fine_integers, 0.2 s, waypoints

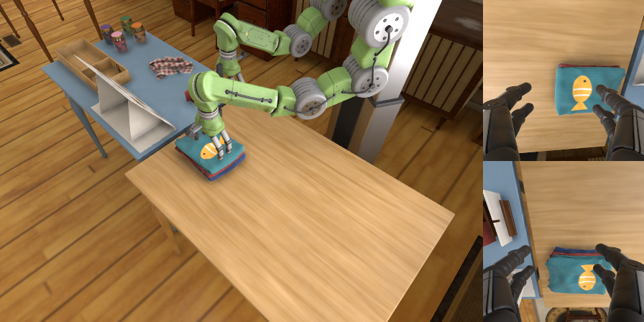R 422 -112 196, 6 3 -100, -54 84 -1, 100, tips 19 -58 146, 18 58 147, -18 57 147, -18 -58 147. L 531 149 197, 3 -9 -100, 54 -83 9, 99, tips 18 57 147, 18 -58 147, -18 -58 147, -18 58 147. Base. Camera 561 864 972, -11 -62 -78, -98 22 -4
42215,-11214,19571,-8675,29472,122,9998,1866,-5819,14640,1842,5779,14664,-1842,5750,14673,-1842,-5771,14671,53071,14922,19661,29208,8673,40,9944,1812,5747,14698,1842,-5797,14665,-1842,-5776,14652,-1842,5776,14680,0,0,0

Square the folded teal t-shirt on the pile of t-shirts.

39983,-11897,20021,-8682,29535,117,10008,1864,-5761,14626,1842,5710,14723,-1842,5785,14669,-1842,-5755,14658,50785,18476,20094,29400,8599,-145,9919,1813,5761,14695,1842,-5771,14698,-1842,-5695,14699,-1842,5814,14736,0,0,-2
